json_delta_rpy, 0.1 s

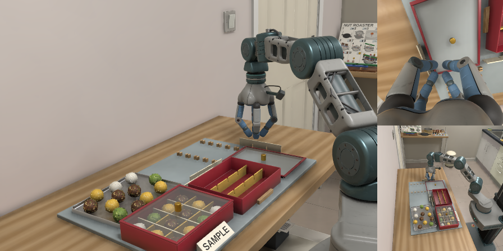R 517 -422 88, -1 1 -100, 86 52 0, 21, tips 0 -20 157, 20 0 157, 0 20 157, -20 0 157. Base. Camera -88 697 520, 59 -75 -30, -80 -60 -5

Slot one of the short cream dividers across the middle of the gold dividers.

{"arm": {"position": {"x": 2.5, "y": -11.3, "z": -0.4}, "rotation": {"roll": -0.4, "pitch": -0.2, "yaw": 3.4}}}
